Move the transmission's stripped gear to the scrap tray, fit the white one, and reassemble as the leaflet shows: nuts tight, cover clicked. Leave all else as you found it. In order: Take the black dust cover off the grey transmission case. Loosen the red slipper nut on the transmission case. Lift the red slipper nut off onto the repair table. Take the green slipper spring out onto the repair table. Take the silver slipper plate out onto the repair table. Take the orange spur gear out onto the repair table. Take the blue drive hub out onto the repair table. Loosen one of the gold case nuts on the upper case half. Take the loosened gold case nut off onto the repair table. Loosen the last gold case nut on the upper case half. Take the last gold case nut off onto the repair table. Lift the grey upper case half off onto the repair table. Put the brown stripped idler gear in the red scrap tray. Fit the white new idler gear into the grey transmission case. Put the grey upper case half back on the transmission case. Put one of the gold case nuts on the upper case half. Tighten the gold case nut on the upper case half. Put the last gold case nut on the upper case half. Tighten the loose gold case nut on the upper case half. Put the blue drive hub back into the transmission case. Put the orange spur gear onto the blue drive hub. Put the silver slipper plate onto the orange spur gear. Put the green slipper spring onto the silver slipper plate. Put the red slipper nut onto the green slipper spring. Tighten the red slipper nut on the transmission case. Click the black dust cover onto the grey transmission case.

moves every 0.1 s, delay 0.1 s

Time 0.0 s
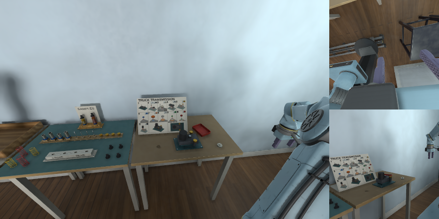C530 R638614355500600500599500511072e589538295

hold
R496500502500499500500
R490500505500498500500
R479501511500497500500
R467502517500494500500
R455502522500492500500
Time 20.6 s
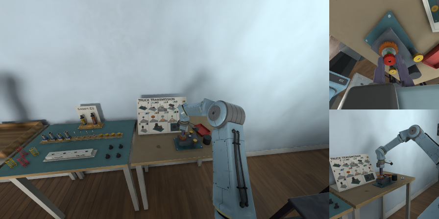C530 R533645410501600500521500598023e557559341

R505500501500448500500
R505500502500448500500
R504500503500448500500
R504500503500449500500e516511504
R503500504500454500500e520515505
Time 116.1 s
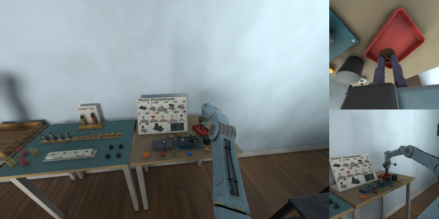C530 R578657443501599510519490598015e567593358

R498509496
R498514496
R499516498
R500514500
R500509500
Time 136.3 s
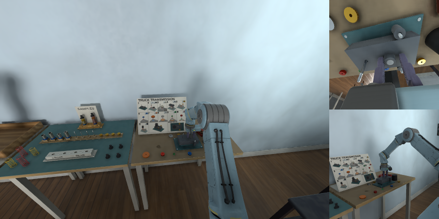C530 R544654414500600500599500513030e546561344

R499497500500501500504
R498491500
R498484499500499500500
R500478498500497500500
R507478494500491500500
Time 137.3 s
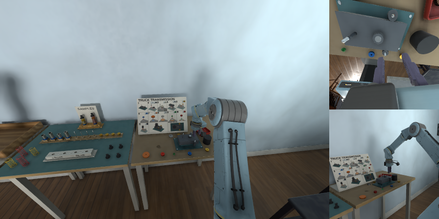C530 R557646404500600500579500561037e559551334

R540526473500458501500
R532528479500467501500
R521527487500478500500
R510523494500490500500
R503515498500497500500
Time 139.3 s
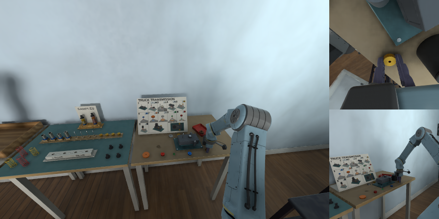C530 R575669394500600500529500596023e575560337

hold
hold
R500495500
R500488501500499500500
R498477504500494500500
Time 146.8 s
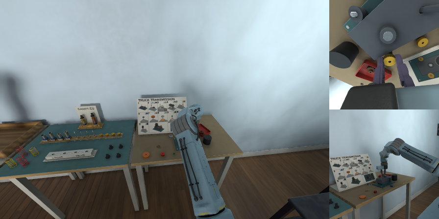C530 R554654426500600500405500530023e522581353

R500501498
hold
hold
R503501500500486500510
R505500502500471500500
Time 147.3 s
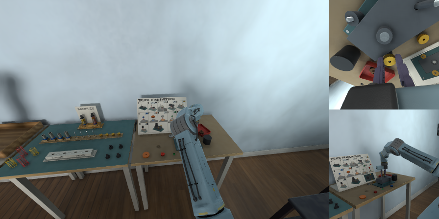C530 R555654426500600500404500526023e522581353

R504500504500457500500
R500500507500446500500
R497500508500441500500
R496500507500441500500
R495499506500441500500
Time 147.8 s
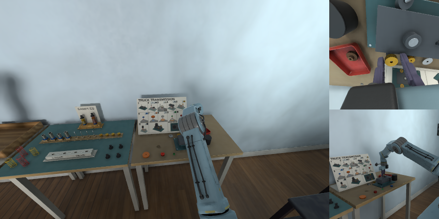C530 R555654429500600501424501435033e531579354

R493499505500441500500
R492500504500441500500
R492500501500440500500
R493500499500441500500
R492500498500441500500
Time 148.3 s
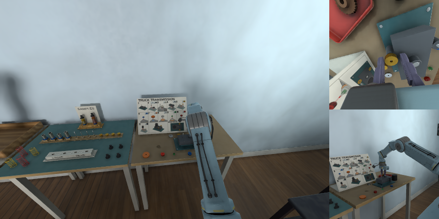C530 R551654430500600501525501403033e538576353

R493500496500441500500
R494500494500441500500
R496500493500441499500
R497500493500441499500
R498500493500442500500
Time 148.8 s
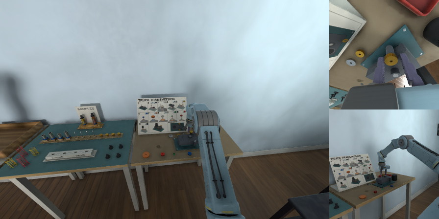C530 R548654427500600500598500479033e544572351

R500500492500442500500
R502500492500443500500
R503500493500444500500
R505501494500445500500
R506500495500446500500
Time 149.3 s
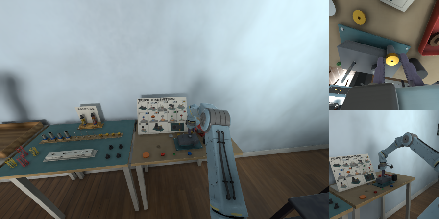C530 R549654423500600500558500582033e553569349

R507500496500446500500
R507500498500446500500
R507500500500447500500
R507500501500448500500
R507500502500449500500
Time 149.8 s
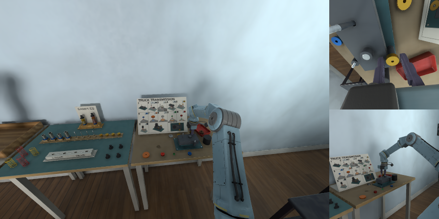C530 R553654422500600500472500596033e561571348

R507500503500449500500
R505500505500449500500e517511502
R503501505500454500500e518513502
R502500505500463500467e513511502
R500500503500478500500e505506502
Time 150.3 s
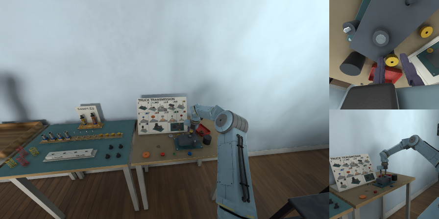C530 R555654425501600500409501541032e569576349

R498500502
R498500499499508500500
R499500498499521500500
R498500497500535500500
R497500496500546500500
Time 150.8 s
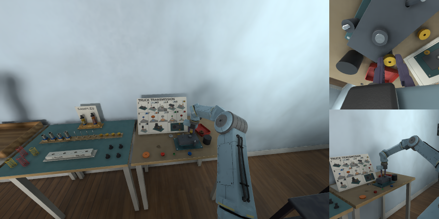C530 R554654425500600500420500560023e568575349

R497500496500551500500
R496500497500552500500
R496500498500552500500
R495500499500553500500
R495500499500553500500
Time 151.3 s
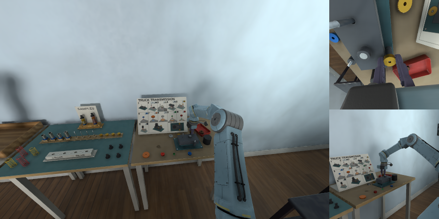C530 R551654424500600500503500600023e562572349

R496500500500554500500
R496500501499555500500
R496500502499555500500
R497500503499556500500
R498500503499557500500
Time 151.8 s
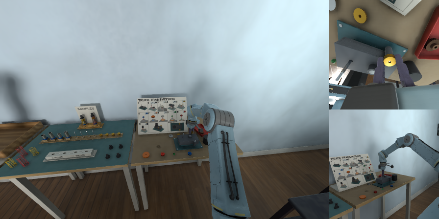C530 R549654425499600501587500550023e553571350

R499500503499556500500e488503503
R500500504499557500500
R501500504499557500500
R502500503499558500500
R503500503499559501500
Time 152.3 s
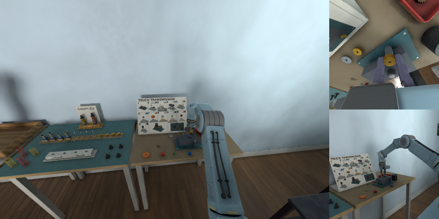C530 R549654428500600501586500449023e546573352

R504500502500559501500
R504500501500560500500
R505500500500559500500
R505500499500560501500
R505500498500559501500
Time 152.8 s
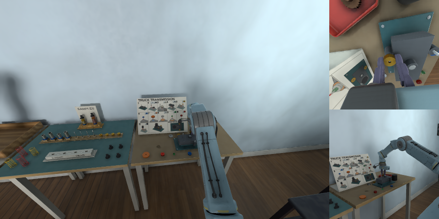C530 R552654429500600501494501400023e539576353

R505500497500559500500
R504500496500560500500
R503500495500560500500
R502500495500559500500
R501500494500559500500
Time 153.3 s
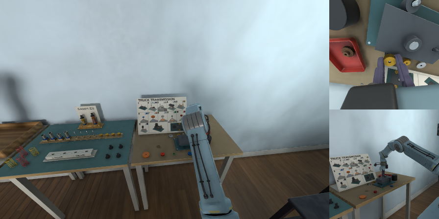C530 R554654427501600500408501461023e531577353

R500500495500553500500
R500500496500543500500
R500500497500530500500
R500500498500519500500
R500500499500511500500
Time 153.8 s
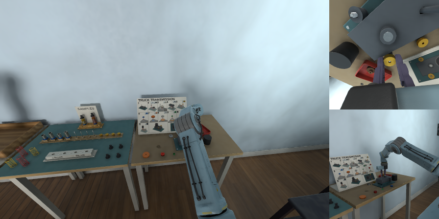C530 R554654425500600500405501530023e525579353

hold
R500500500
hold
hold
R503500501500487500510
R504500502500471500500
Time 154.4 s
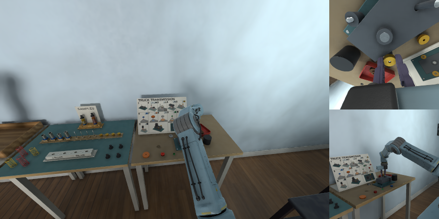C530 R555654426501600500404501527024e525579353

R503500504500457500500
R500500507500446500500
R498500508500441500500
R496500507500441500500
R494500506500441500500
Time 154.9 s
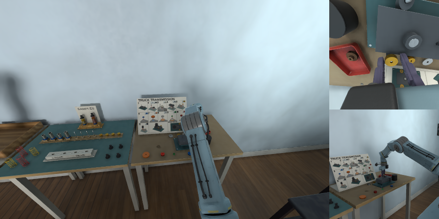C530 R554654429501600501424501435033e533577354

R494500505500441500500
R493500503500440500500
R492500501499440500500
R492500500499441500500
R492500498500441500500
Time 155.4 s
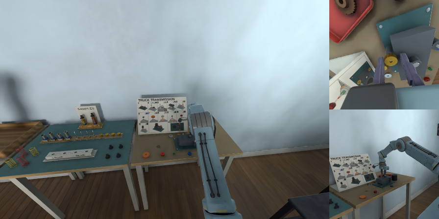C530 R551654430500600500525500403033e540576353

R493499496500441500500
R494500494500441500500e515493496
R496500494500442500500e516493496
R497500493500441500500
R498500492500442500500
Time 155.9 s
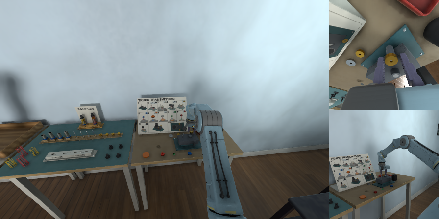C530 R548654427500600500598500478033e547572351

R500501492500442500500
R502499492500444500500
R503499493500444500500
R505500494500445500500
R506501496500446500500
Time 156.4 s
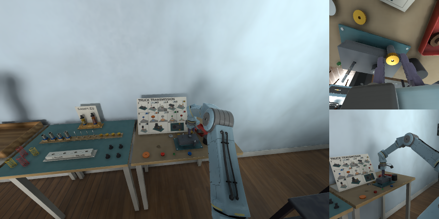C530 R549654423500600500566500575033e556570349

R507500497500446500500
R507500498500446500500
R507500499500446500500
R507500501500447500500
R507500502500449500500
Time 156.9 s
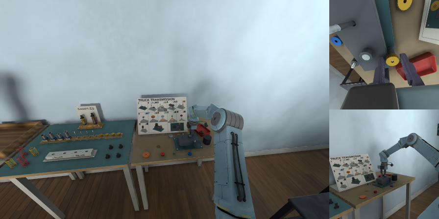C530 R553654422501600500471501596033e564571348

R507501503500450500500e518510501
R505501504500451501500e525516502
R504500505500456501500e522516502
R502500505500463500467e512512503
R499500504500476500500
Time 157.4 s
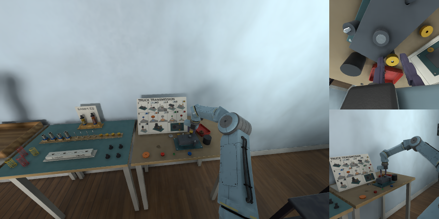C530 R555654425500600500407500538027e573578349

R498500502
R499500499500507500500
R499500498500520500500
R498500497500533500500e489491499
R497500496500544500500
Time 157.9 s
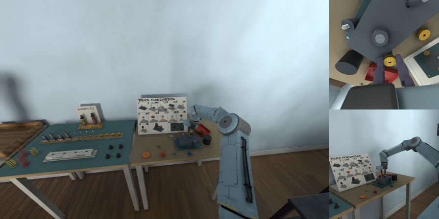C530 R554654425500600500419500558023e571577350

R497500496500549500500
R496500497499550500500
R496500497499551500500
R496500498499552500500
R495500499499553500500
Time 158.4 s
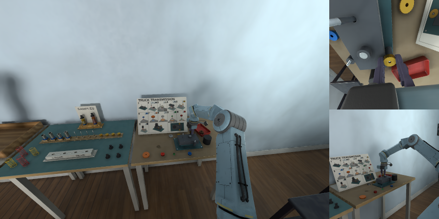C530 R552654424500600500499500600023e565573349

R496500500499553500500
R496500501499553500500
R496500501499554500500
R497500502499555500500
R498500503499555500500
